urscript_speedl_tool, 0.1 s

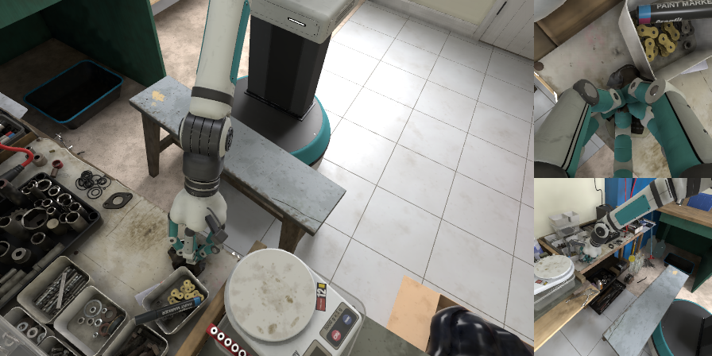R -90 601 209, -10 87 -48, -88 15 45, 3, tips 0 -7 142, 10 -5 144, 7 8 144, -6 9 144, -9 -5 144. Camera 1259, 7 83 55, 100 -9 0

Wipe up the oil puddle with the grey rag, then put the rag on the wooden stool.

speedl(in_tool([-0.051, -0.042, -0.022, 0.03, -0.01, -0.07]), a=5)
rq_move(219)
set_thumb([0.000, 0.000, 0.000])
set_index([0.000, 0.000, 0.000])
set_middle([0.000, 0.000, 0.000])
set_ring([0.000, 0.000, 0.000])
set_little([0.000, 0.000, 0.000])
